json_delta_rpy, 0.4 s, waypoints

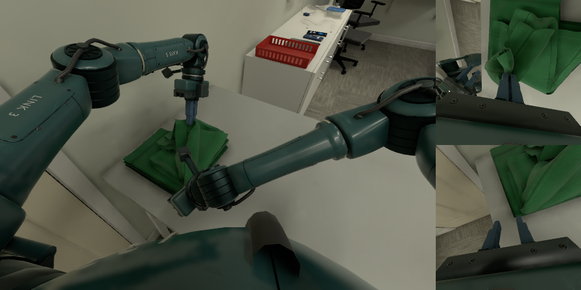R 327 161 889, 25 52 -81, 88 -48 -3, 33. L 539 194 961, -47 0 -88, 83 -34 -44, 3. Base. Head 12 48. Camera 106 16 1357, 65 14 -74, 21 -98 0

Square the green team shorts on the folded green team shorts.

{"right": {"position": {"x": -3.6, "y": -13.4, "z": 2.8}, "grip": 0.33}, "left": {"position": {"x": -1.5, "y": 9.0, "z": 3.7}, "rotation": {"roll": 0.6, "pitch": -0.6, "yaw": -0.3}, "grip": 0.02}, "base": {"forward": -0.1, "left": -0.2, "turn_left": 0.0}, "head": {"pan": 0.1, "tilt": 0.0}}
